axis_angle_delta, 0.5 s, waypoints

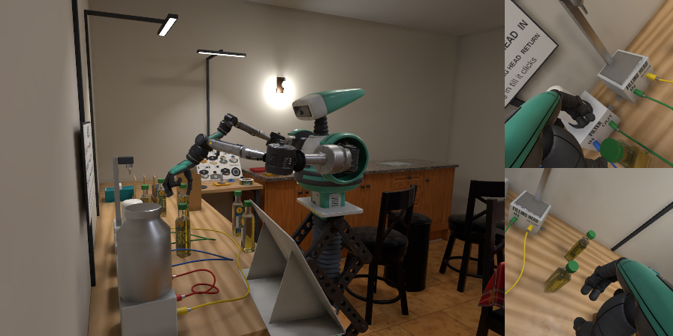R 445 -390 350, 0 1 -100, 100 -4 0, 31, tips 15 24 124, 24 70 125, 6 70 125, -10 40 66, -21 39 60. L 622 27 262, 0 0 -100, -98 18 0, 51, tips 15 -14 125, 24 -80 126, 6 -80 125, -10 -40 66, -22 -39 59. Base. Camera 649 1326 547, -24 -96 -15, -97 24 1

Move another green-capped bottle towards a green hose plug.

right gripper: 3.1; thumb: 0.0 0.0 0.0; index: 0.0 0.0 0.0; middle: 0.0 0.0 0.0; ring: 0.0 0.0 0.0; little: 0.0 0.0 0.0
left position: -15.4 -10.1 0.1; gripper: 5.4; thumb: 0.0 0.2 0.0; index: 0.0 -0.2 0.0; middle: 0.0 -0.2 0.0; ring: 0.0 0.0 -0.1; little: 0.0 0.0 0.0
base: 0.0 0.0 0.0
